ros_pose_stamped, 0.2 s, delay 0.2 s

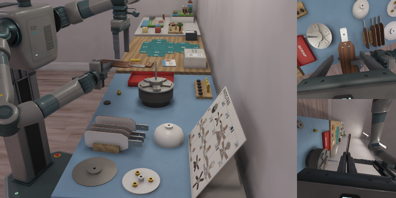R 471 52 288, -4 100 0, 0 0 100, 5. L 529 80 348, 0 0 -100, 4 -100 0, 109. Base. Camera 1147 -1209 771, -32 85 -43, 94 35 -1
right_pose: {position: {x: 0.4710, y: 0.0524, z: 0.2879}, orientation: {x: 0.012, y: -0.706, z: -0.708, w: 0.014}}
right_gripper: {position: 0.0049}
left_pose: {position: {x: 0.5294, y: 0.0802, z: 0.3477}, orientation: {x: -1.000, y: -0.018, z: 0.002, w: 0.002}}
left_gripper: {position: 0.1085}
base: {forward: 0.0000, left: 0.0000, turn_left: 0.000}

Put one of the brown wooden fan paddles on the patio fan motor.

right_pose: {position: {x: 0.4711, y: 0.0524, z: 0.2881}, orientation: {x: 0.013, y: -0.705, z: -0.709, w: 0.013}}
right_gripper: {position: 0.0000}
left_pose: {position: {x: 0.5317, y: 0.0793, z: 0.3029}, orientation: {x: -1.000, y: -0.018, z: 0.002, w: 0.002}}
base: {forward: 0.0001, left: 0.0000, turn_left: 0.000}
